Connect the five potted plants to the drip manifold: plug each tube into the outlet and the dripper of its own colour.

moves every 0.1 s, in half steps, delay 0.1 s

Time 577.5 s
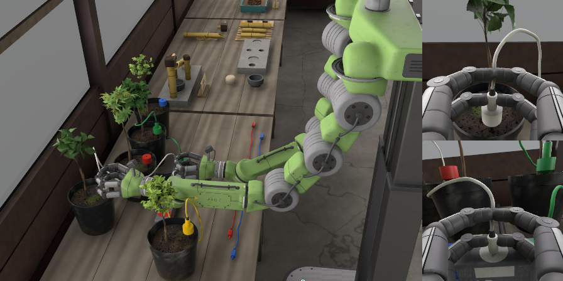C534 R456768610401494515515506599000t520494631i518506631m482511628r482489628e586748624 L404738557404498528528502596000t519507630i518495630m482489629r482511629e540736534

R502536502 L504534501m500535467
R502522502t499526474m500464468 L504520499
R502506502 L504506499r500466467
R502504502r500536467 L504502499
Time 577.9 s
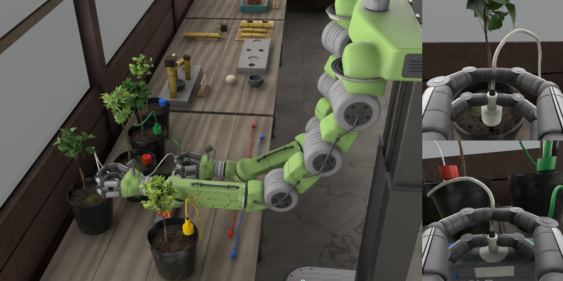C534 R456767610401497515515505599000t520493631i518506631m482510628r482488628e587748625 L404738556404499529529501596000t519507630i518495630m482489629r482511629e540736533

hold
hold
hold
hold
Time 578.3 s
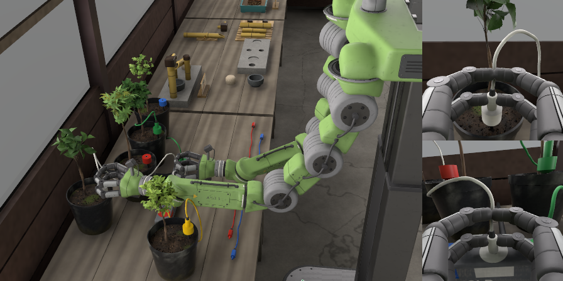C534 R456767610401496515515505599000t520493631i518505631m482510628r482488628e588748625 L404738556404500529529501596000t519507630i518495630m482489629r482511629e541737533

hold
hold
hold
hold
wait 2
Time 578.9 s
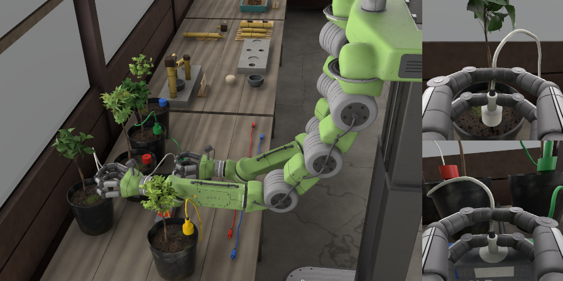C534 R456767610401496515515505599000t520493631i518505631m482510628r482488628e588748625 L404738556404499528528501596000t519507630i518495630m482489629r482511629e541737533

hold
hold
hold
hold
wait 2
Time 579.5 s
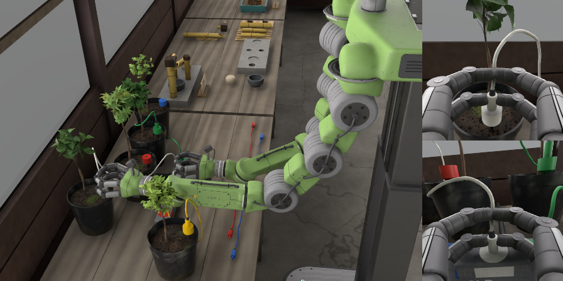C534 R456767610401496515515505599000t520494631i518506632m482511628r482488628e588748625 L404738556404499528528501596000t519507630i518495630m482489629r482511629e541737533

hold
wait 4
R502504500 L506502501
R502498500 L504496501
R504492497 L502492502
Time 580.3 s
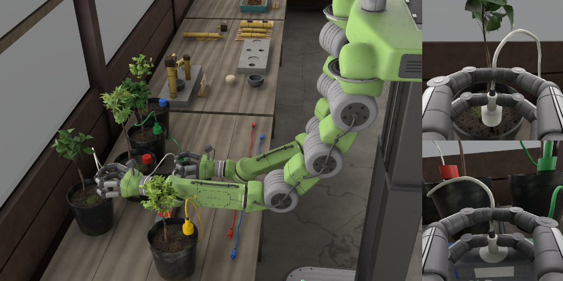C534 R456767610401496515515505599000t520494631i518506632m482511628r482488628e588748625 L404738556404500528528501596000t519507630i518495630m482489629r482511629e541737533

L502490502
R502490498 L504490501
Lr500466468
hold
